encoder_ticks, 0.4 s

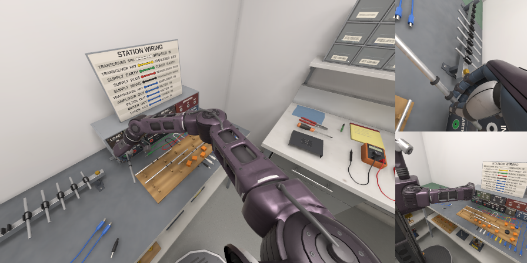R joints 84 16 -98 69 106 -42 -52, 580 61 986, 26 2 -96, -3 100 1, 4, tips 13 32 105, 21 47 105, 5 48 105, -8 35 49, -18 34 44. Torso joints 733. Base. Head -28 42. Camera 125 -47 1461, 65 -35 -67, -47 -88 0
3007,2235,936,2839,3251,1565,1454,4,13,32,105,21,47,105,5,48,105,-8,35,49,-18,34,44,733,0,0,2048,1728,2527

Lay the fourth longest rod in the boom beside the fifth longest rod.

3008,2238,935,2843,3250,1566,1456,0,14,40,102,19,43,104,5,45,104,-8,35,48,-18,34,44,733,12,98,2112,1730,2527
